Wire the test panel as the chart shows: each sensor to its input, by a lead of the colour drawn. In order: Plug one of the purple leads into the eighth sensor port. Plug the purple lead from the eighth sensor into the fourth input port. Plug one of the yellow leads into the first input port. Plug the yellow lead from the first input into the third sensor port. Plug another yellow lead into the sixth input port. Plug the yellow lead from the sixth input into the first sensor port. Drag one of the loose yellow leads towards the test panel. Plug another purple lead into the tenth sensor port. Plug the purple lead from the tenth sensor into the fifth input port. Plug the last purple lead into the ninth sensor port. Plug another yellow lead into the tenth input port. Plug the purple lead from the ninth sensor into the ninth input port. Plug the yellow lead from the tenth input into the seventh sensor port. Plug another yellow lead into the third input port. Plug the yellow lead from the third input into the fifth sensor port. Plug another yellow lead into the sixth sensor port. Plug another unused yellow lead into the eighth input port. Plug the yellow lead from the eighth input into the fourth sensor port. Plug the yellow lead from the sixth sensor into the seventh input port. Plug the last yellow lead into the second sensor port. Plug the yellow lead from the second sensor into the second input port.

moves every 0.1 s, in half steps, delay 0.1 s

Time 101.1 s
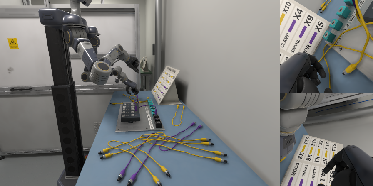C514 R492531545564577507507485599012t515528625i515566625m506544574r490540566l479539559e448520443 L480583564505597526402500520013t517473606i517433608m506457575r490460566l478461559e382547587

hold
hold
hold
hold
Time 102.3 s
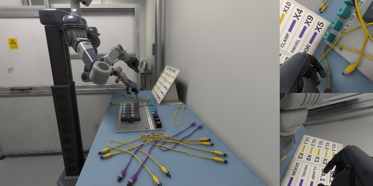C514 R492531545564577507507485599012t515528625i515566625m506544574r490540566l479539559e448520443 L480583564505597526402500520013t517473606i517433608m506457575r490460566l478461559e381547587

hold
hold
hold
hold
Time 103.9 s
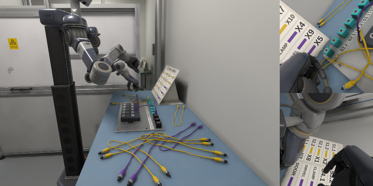C514 R492531545564577507507485599012t515528625i515566625m506544574r490540566l479539559e448520443 L483576557501600503404500528008t518470606i518436607m506457574r490460566l479461559e388549589

L498536493
L499524499
L497512500
hold
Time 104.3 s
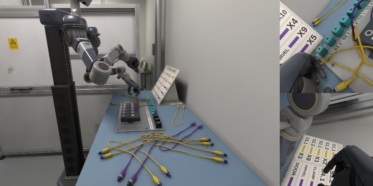C514 R492531545564577507507485599012t515528625i515566625m506544574r490540566l479539559e448520443 L483584555500600500404500529010t518471606i518435608m506457574r490460566l479461559e386548588

hold
hold
L497510503501516501500
L496524504501528501500
L499534504500520500500
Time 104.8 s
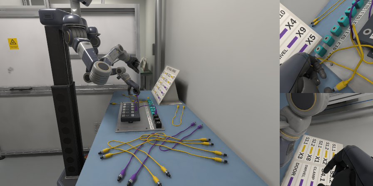C514 R492531545564577507507485599012t515528625i515566625m506544574r490540566l479539559e448520443 L483585555500600500406500534010t518471606i518435608m506457574r490460566l479461559e386548588

L499540501
L499538501
L497532500
L497524500
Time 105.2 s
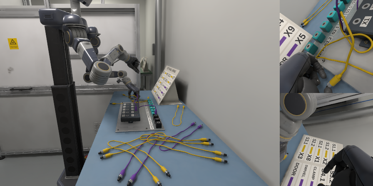C514 R492531545564577507507485599012t515528625i515566625m506544574r490540566l479539559e448520443 L483593556499600500409499542010t518471606i518435608m506457574r490460566l479461559e386548587

L497516500
L499508501
hold
L497504500
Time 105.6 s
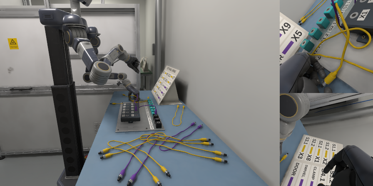C514 R492531545564577507507485599012t515528625i515566625m506544574r490540566l479539559e448520443 L483597556500600500409499542010t518471606i518435608m506457574r490460566l479461559e385548587

L497506500t500496500i501504500
L497506500i501505500
L497506500500500500500
Lt500498501i500504501
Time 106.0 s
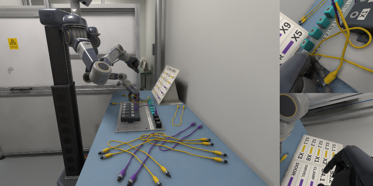C514 R492531545564577507507485599012t515528625i515566625m506544574r490540566l479539559e448520443 L483597556500600500409500542005t518468606i518438607m506457574r490460566l479461559e385548587

Li500504501
Lt500502500i499500500
Lt500499498i500502498m500500498r500500498l500500499
Lt501495497i501505497m500500497r500500497l501500497
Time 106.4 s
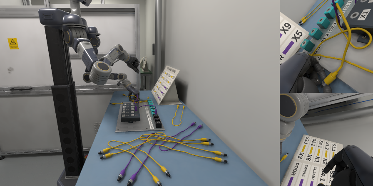C514 R492531544564577507507485599012t515528625i515566625m506544574r490540566l479539559e448520443 L483597556501600500409501542003t518467607i518441608m506457574r490460566l479461559e385548587

Lm500500497r500500497
Lt501494498i501506499m500500497r500500497l501500497
Lm500500497r500500497
Lt500494498m500500497r500500497l500500498
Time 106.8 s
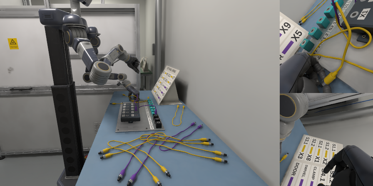C514 R492531545564577507507485599012t515528625i515566625m506544574r490540566l479539559e448520443 L483598556500600500409500542002t518466605i519442606m506457571r490460563l479461556e385548587

Li501507498m500500497r500500497l500500498
L496498502t500493497m500500497l500499498
L496490502t501493497m500500497r500499497l500499498
L496478502
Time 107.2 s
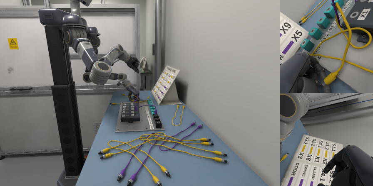C514 R492531545564577507507485599012t515528625i515566625m506544574r490540566l479539559e448520443 L483597556500600500409500542002t517466606i519442607m506457567r490460559l479460554e385548587

L497468500m500499498l500499498
L497464500m500499498r499499499
L500464500
L500478500
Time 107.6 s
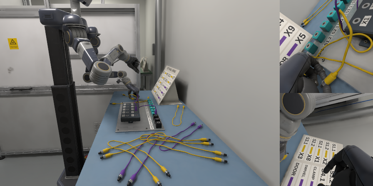C514 R492531545564577507507485599012t515528625i515566625m506544574r490540566l479539559e448520443 L483591556500600500409500542002t518466606i518442607m506456564r490459557l478459551e385548587

Lr500498499l500499500
hold
hold
L497498500
hold
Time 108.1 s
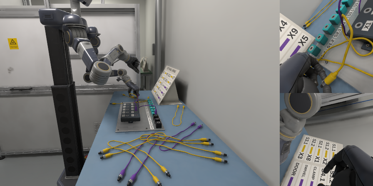C514 R492531545564577507507485599012t515528625i515566625m506544574r490540566l479539559e448520443 L483589556500600500409500542002t518466606i518442607m507456563r490457556l478458551e386548588

hold
hold
hold
hold
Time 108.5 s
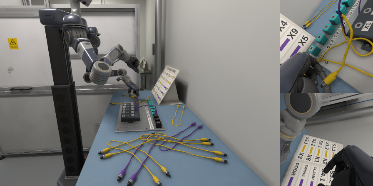C514 R492531545564577507507485599012t515528625i515566625m506544574r490540566l479539559e448520443 L483589556500600500409500542002t518466606i518442607m507456563r490457556l478458551e386548588

R499494501 L499486501
R499490501 L500470500499500499500t501490495i502510494
R501486501497496500500 L508452497489502498500t502488494i503512493
R507484504493490499500 L514440496476506497500t502487494i503513493
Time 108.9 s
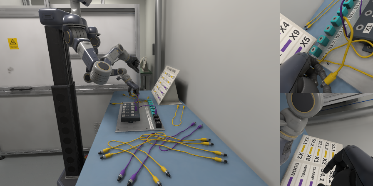C514 R492530545564577507507485599012t515528625i515566625m506544574r490540566l479539559e449520443 L483585556500600500409500542002t518466606i518442607m507456563r490457556l478458551e387548588

R514496505490486499500 L522438496459510495500t502487494i500513492m500499500
R517510505487482499500 L527444494444512493500
R517524505487482497500 L531454495437512493500
R517532505489482498500 L534460492433512494500
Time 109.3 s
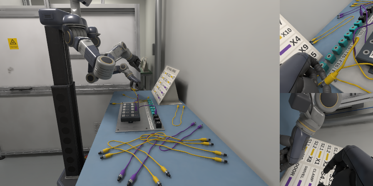C514 R495529545563577508497492600012t515528625i515566625m506544574r490540566l479539559e454512442 L488573553502596471412516546001t518465606i518443607m506455563r490457556l478458551e391549589

R514536505491486498500 L535466491433512497500
R511536502494492498500 L538472491438512498500
R509532502497496500500 L536478486445510499500
R506528502500498500500 L535482485452508500500e547496534
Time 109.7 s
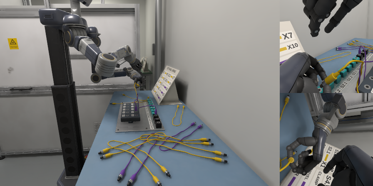C514 R498536546564577509487499599012t515528625i515566625m506544574r490540566l479539559e456510442 L495565550501575434417537541002t518465606i518443607m506455563r490457556l478458551e400549593

R501524501 L535484485463506499500
R500518500 L532488488476504500500
R500510500 L523490486487502499500
R500508500 L516494488
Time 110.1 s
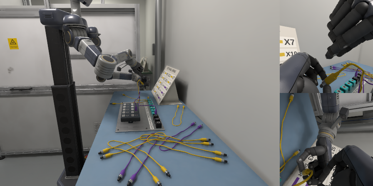C514 R500543547564577510486499599012t515528625i515566625m506544574r490540566l479539559e454512442 L504561546496549413419550532002t518465606i518443607m506455563r490457556l478458551e410548599

L508498494
hold
L497498500
hold
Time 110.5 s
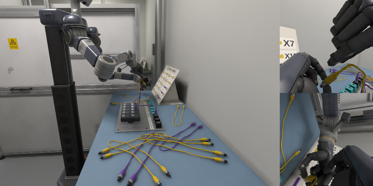C514 R501544547564577510486499599012t515528625i515566625m506544574r490540566l479539559e454513442 L507560544496547412419551531002t518465606i518443607m506455563r490457556l478458551e413548600

hold
hold
hold
R498508493505496497500
R499516489511492494500
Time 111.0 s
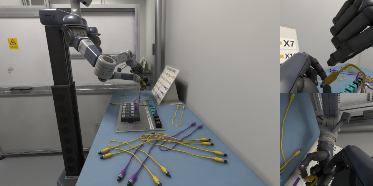C514 R501544547564577510486499599012t515528625i515566625m506544574r490540566l479539559e454513442 L507560544496547412419550531002t518465606i518443607m506455563r490457556l478458551e413548600

R501524493508494494500
R503528500
R504528504
R504522504
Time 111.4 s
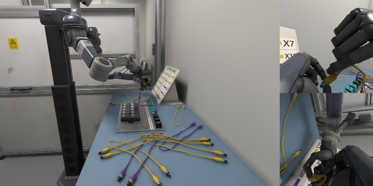C514 R501549545566574516482495598012t515528625i515566625m506544574r490540566l479539559e449515439 L507560544496547412419550531002t518465606i518443607m506455563r490457556l478458551e413548600

R500514503
R499508501
hold
hold
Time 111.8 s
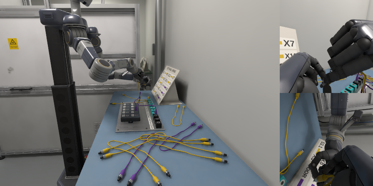C514 R502553546566574516482495598012t515528625i515566625m506544574r490540566l479539559e449516440 L507560544496547412419550531002t518465606i519443607m506455563r490457556l478458551e413548600

hold
hold
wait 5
R497500500501498499500t500507500i500495500
hold
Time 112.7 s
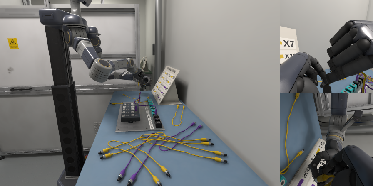C514 R502553546566574516482495598012t515528625i515566625m506544574r490540566l479539559e449516440 L507560544496547412419550531002t518465606i519443607m506455563r490457556l478458551e413548600

Rt500506500i500495500
Rt501506500i501495500
Rt501501499i501495500
Rt500504499i500498500
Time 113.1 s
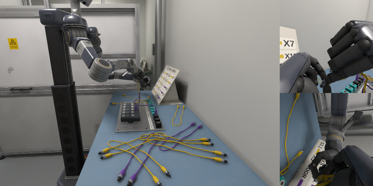C514 R502553546566573517481494598003t515534625i515561626m506544574r490540566l479539559e449516440 L507560544496547412419550531002t517465606i519443607m506455563r490457556l478458551e413548600

Rt501514496i502488496m500500499r500500499l500501499
Rt502523492i503480492m500500497r500500497l500500498
Rt503528488i505474488l501500497
Rm500500497r500500497l501501497
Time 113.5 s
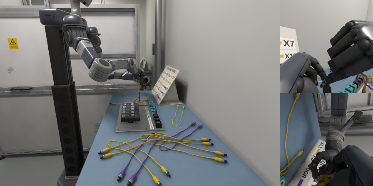C514 R502553546566573517481495598001t515535625i516559626m506544573r490540565l479539558e449516440 L507560544496547412419551531002t517465606i519443607m506455563r490457556l478458551e413548600

Rm500500497r500500497 Lt502490496i502510494
Rm500500497r500500497l500500498 Lt501497499i501504498
Rm500500497r500500497l500500498 Lt500501500i500499500
Lt500502500i500498500
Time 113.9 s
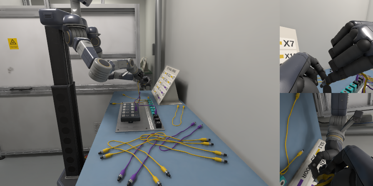C514 R502553546566573517481495598000t514536624i516559626m506544570r490540561l479540555e449516440 L507560544496547412419551531002t517466606i519443607m506455563r490457556l478458551e413548600

Rm500500497r500501497l500501498 Lt500503500i499497500
Lt500504500i499497500
Rm500500497l500501498 Lt500505501i499494500m500501505r500502504l501502503
Rm500500497r499501499 Lt500503500m500502507r500501504l500501503
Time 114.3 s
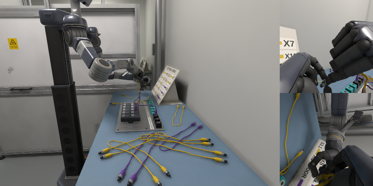C514 R502553546566573517481495598000t515536624i516559626m506544566r490541558l479540552e449516440 L507560544496547412419551531008t517469606i518439608m506455563r490457556l478458551e413548600

Lt500501500i500497500m500502508r500502507l500501504
Lm500500506l500501502
Rm500501499r500502499l500501500 L499500501r500501505l500500502
L502500510m500500502r500500502l501502503
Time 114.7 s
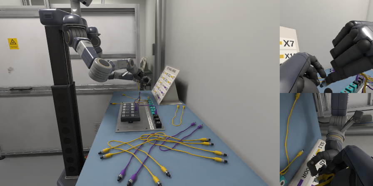C514 R502553546566573517481494598000t515536624i516559626m507544564r490541557l478541551e449516440 L507560544496547412419550531012t517472606i518434608m507457572r490460563l478460555e413548600

L507500522r500500502l501501504
L514502539t500497499i500503499r500500501l501501502
R496498499 L520504553503498500500t500499500i499500500l500500501
R492498491500502503500 L519506563516492500500t500497499i500503499
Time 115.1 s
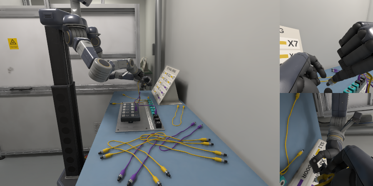C514 R502553546566573517481494598001t515536624i516559626m507545563r490543556l478542551e449516440 L509560549496547412419551531011t517471606i518435608m507457574r490460566l479461559e415547602

R486498480499506510500 L515508564531486501500t500500501i500500501l500500501
R479498466496514523500 L508510555547480501500
R474500451494522534500 L501512544557474505500i500499500
R471508439494528546500 L499512537560472508500t500501500
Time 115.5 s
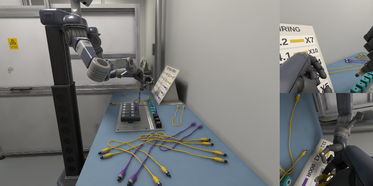C514 R500553541560579513487494599001t515536624i516559626m507545563r490543556l478542551e447515437 L513563563504565424416543533009t517470607i518436608m507457574r490460566l478461560e414547604

R470516434496532553500 L499516534560472510500
R472526435499532552500e479488476 L502522531560472513500
R475538438501528547500 L502528528559472515500
R477548448502522537500 L500532527552474517500
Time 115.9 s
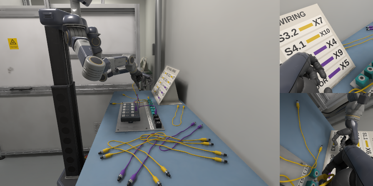C514 R492557527528596500511496599001t515537624i516559626m507545563r490543556l478542551e442513432 L513568572509592462406521528010t517471607i518435607m507457574r490460566l478461560e410548602

R479556457502516525500 L502538525546478517500
R484556473501508514500 L500544521533484514500
R491550486500504506500 L498546517522490509500
R494536495 L498540511
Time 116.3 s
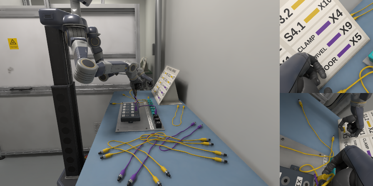C514 R488569517508600500524498597001t515537624i516559626m507545563r490543556l478542551e434516429 L514577578502600495401502516010t517471607i518435607m507457574r490460566l478461560e414547602

R497522497 L498528506
R497510500 L497514503
hold
hold
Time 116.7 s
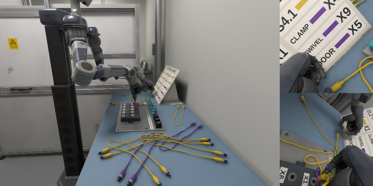C514 R487575517507600500525498597001t515537624i516559626m507545563r490543556l478542551e432518430 L514584580500600500401500514010t517471607i518435607m507457574r490460566l478461560e413547602

L497498500
hold
R499500501
R500502500501500501500
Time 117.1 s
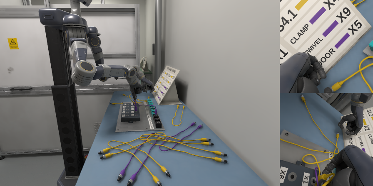C514 R487575516507600500525498597001t515537624i516559626m507545563r490543556l478542551e432518430 L514584580500600500401500515010t517471607i518435607m507457574r490460566l478461560e413547601

R500506497506500502500
R500506497
R497506500
R497508500
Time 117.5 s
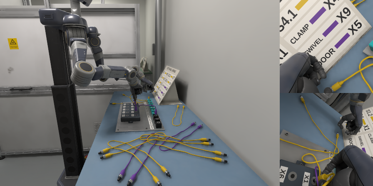C514 R487576516506600502525496597001t515537624i516559626m507545563r490543556l478542551e431519430 L514584580500600500401500515010t517471607i518435607m507457574r490460566l478461560e413547601

R497508500
R499506501
hold
hold
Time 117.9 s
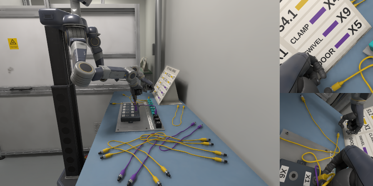C514 R487578516506600502525496597001t515537624i516559626m507545563r490543556l478542551e431519431 L513584580500600500401500515010t517471607i518435607m507457574r490460566l478461560e413547601

R497502500
hold
R497504500
R497508500
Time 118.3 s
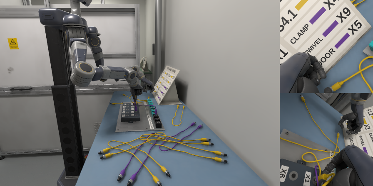C514 R487578516506600502525496597001t515537624i516559626m507545563r490543556l478542551e431519431 L514584580500600500401500515010t517471607i518435607m507457574r490460566l478461560e413547601

R496512499
R496516499
R497518500e503502503
R497520500e504502501
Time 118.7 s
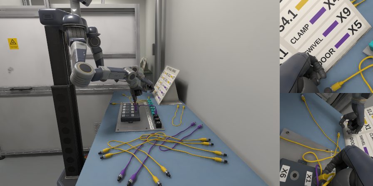C514 R487579516507600503525496597000t514537624i516559626m507545563r490543556l478542551e430520431 L513584580500600500401500515010t517471607i518435607m507457574r490460566l478461560e413547601

R497522497
R498522496
R500524497
R499518499
